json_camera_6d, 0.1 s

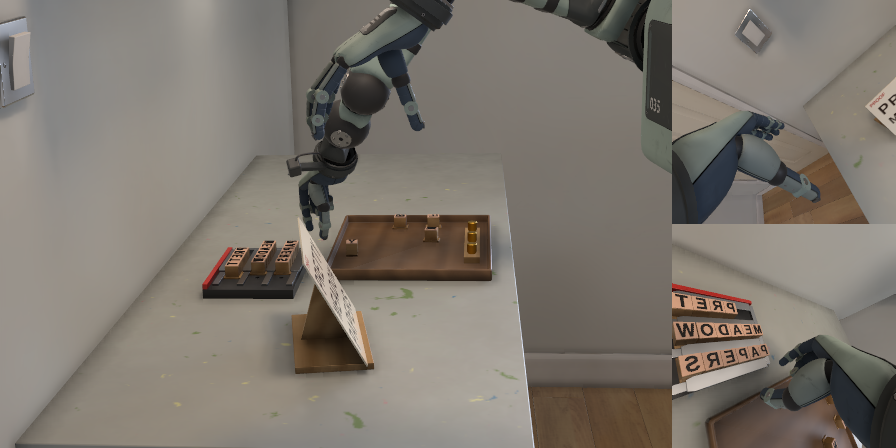R -30 6 1723, 4 96 27, -41 -23 88, 24, tips 13 14 104, 13 65 105, 6 36 62, -8 33 55. L 31 -99 1112, 4 96 28, 100 -6 8, 81, tips 13 10 103, 18 -89 104, 3 -89 105, -11 -90 102. Base. Camera 540, -4 -96 -28
{"right": {"position": [-0.030, 0.006, 1.723], "rotation": [-0.909, 0.150, -0.389, -0.415, -0.227, 0.881], "gripper": 0.024, "thumb": [0.013, 0.014, 0.104], "index": [0.013, 0.065, 0.105], "middle": [0.006, 0.036, 0.062], "ring": [-0.008, 0.033, 0.055]}, "left": {"position": [0.031, -0.099, 1.112], "rotation": [-0.090, -0.272, 0.958, 0.995, -0.062, 0.076], "gripper": 0.081, "thumb": [0.013, 0.010, 0.103], "index": [0.018, -0.089, 0.104], "middle": [0.003, -0.089, 0.105], "ring": [-0.011, -0.090, 0.102]}, "base": [0.000, 0.000, 0.000]}

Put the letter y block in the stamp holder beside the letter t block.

{"right": {"position": [0.011, 0.004, 1.750], "rotation": [-0.995, 0.070, -0.068, -0.084, -0.266, 0.960], "gripper": 0.025, "thumb": [0.013, 0.013, 0.105], "index": [0.013, 0.065, 0.105], "middle": [0.006, 0.036, 0.062], "ring": [-0.008, 0.033, 0.055]}, "left": {"position": [0.031, -0.099, 1.112], "rotation": [-0.090, -0.271, 0.958, 0.995, -0.062, 0.076], "gripper": 0.081, "thumb": [0.013, 0.010, 0.103], "index": [0.018, -0.089, 0.104], "middle": [0.003, -0.089, 0.105], "ring": [-0.011, -0.090, 0.102]}, "base": [0.000, 0.000, 0.000]}
